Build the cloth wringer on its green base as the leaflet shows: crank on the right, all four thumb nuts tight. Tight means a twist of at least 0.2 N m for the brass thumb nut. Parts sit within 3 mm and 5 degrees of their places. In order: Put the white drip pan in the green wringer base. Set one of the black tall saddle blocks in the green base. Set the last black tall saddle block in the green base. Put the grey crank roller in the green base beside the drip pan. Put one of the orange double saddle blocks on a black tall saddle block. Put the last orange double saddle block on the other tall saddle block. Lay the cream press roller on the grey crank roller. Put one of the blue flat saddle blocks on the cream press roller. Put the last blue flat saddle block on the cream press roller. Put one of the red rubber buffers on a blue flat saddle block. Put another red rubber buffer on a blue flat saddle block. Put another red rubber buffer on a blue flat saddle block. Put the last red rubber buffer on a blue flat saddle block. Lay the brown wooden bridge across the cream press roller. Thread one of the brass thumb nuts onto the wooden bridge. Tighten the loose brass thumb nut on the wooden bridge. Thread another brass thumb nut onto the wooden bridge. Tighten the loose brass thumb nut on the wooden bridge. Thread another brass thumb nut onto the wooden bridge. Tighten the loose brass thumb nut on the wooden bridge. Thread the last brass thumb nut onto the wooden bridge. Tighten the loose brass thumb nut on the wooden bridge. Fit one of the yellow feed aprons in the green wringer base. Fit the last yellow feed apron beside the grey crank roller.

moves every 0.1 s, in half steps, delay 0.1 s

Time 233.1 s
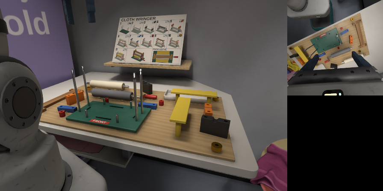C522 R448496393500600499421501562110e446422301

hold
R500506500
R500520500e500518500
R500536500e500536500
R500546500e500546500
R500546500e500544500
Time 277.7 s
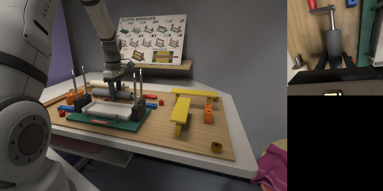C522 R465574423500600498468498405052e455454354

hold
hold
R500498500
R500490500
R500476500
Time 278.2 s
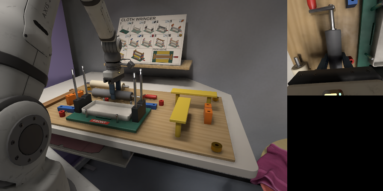C522 R465574423500600497468497405042e455454354

R500454500
R500438500
R500432500
R500442500
R500458500
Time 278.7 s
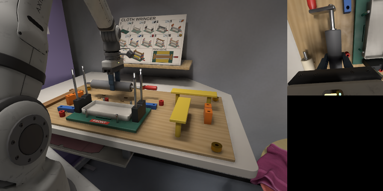C522 R465561423500600497468498405042e454450349

R500474500
R500486500
hold
R498496499
hold
hold
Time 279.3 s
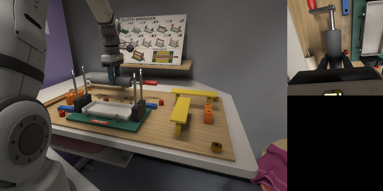C522 R465557423500600497468497405042e454449347

hold
R500482500
R501462498
R501432488
R502408476
R506392454502500501500
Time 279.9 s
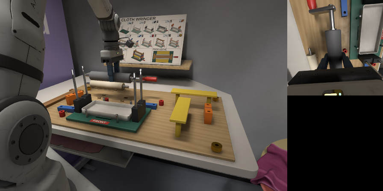C522 R465551423500600497468497405042e453447343

R510394432
R512406408
R514422394502500501500
R513436388
R515450390
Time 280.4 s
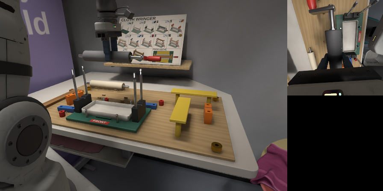C522 R468528407500600499468499405042e451437318

R511484404500502500500
R510522422
R507568448
R505602472
R501616490
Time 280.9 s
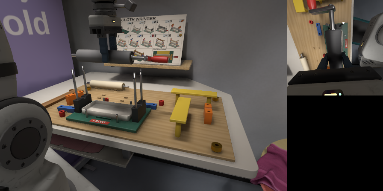C522 R471527381499600500467500406042e447434298

R501612496
R500596500
R500578500
R498556499
R498540499
